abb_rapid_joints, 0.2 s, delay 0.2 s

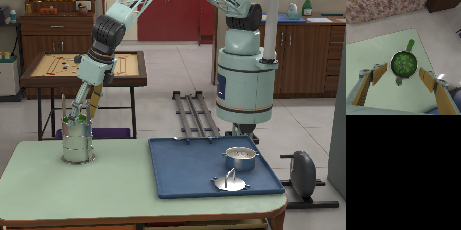R joints -42 61 60 -23 56 89, 879 615 163, 28 -19 -94, -56 -83 0, 118. Torso joints 163. Base. Camera 997 2350 785, -24 -91 -34, -97 25 1
MoveAbsJ [-42.0,60.9,60.5,-23.4,55.9,89.2], vmax, fine, tool0;
g_MoveTo 117.7;
Set_torso [162.9];
Set_base [0.0,0.0,0.0];

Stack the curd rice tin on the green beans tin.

MoveAbsJ [-46.3,57.4,65.1,-23.5,55.8,92.1], vmax, fine, tool0;
Set_base [0.1,0.1,0.0];
